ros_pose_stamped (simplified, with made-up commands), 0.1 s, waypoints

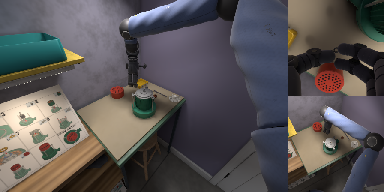R 832 -50 126, 1 0 -100, -96 29 -1, 1, tips 0 -13 158, 15 12 160, -15 8 159. Base. Head -8 36. Camera 144 -16 536, 79 -12 -60, -15 -99 0
pose: {position: {x: 0.8323, y: -0.0497, z: 0.1258}, orientation: {x: -0.597, y: 0.802, z: -0.006, w: 0.003}}
gripper: {position: 0.0005}
thumb: {thumb_x: 0.0000, thumb_y: -0.0130, thumb_z: 0.1584}
index: {index_x: 0.0152, index_y: 0.0122, index_z: 0.1603}
middle: {middle_x: -0.0152, middle_y: 0.0079, middle_z: 0.1589}
base: {forward: 0.0000, left: 0.0000, turn_left: 0.000}
head: {pan: -0.147, tilt: 0.633}

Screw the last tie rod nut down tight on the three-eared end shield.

pose: {position: {x: 0.7719, y: -0.0985, z: 0.1812}, orientation: {x: -0.469, y: 0.883, z: -0.005, w: -0.002}}
gripper: {position: 0.0000}
thumb: {thumb_x: 0.0000, thumb_y: -0.0103, thumb_z: 0.1572}
index: {index_x: 0.0152, index_y: 0.0088, index_z: 0.1589}
middle: {middle_x: -0.0152, middle_y: 0.0077, middle_z: 0.1590}
base: {forward: 0.0003, left: -0.0002, turn_left: 0.000}
head: {pan: -0.145, tilt: 0.632}
